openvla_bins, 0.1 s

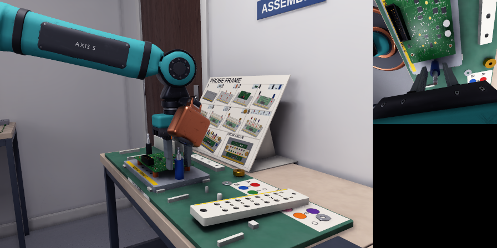R -19 94 697, 3 99 16, 88 -10 46, 38. Camera 265, -3 -99 -16

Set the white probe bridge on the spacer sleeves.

128 124 127 128 128 128 88
